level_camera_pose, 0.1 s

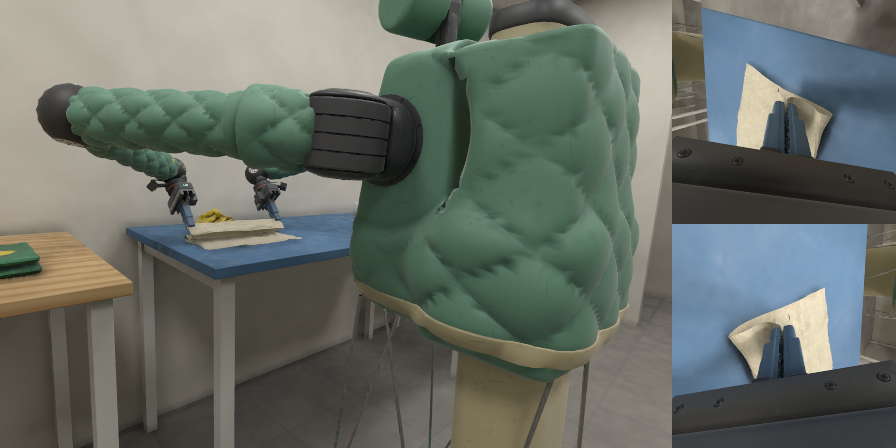R -210 184 1369, 46 75 -47, 52 -66 -54, 2. L -440 182 1145, 46 76 -47, -53 65 55, 2. Base. Camera 1040, 1 14 99, 100 -4 0
R448546592546575453552434446002 L390546536546576453447565555002 B500500500

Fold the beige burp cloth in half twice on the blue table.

R448548592546575452552433446005 L390548536546575452448567554004
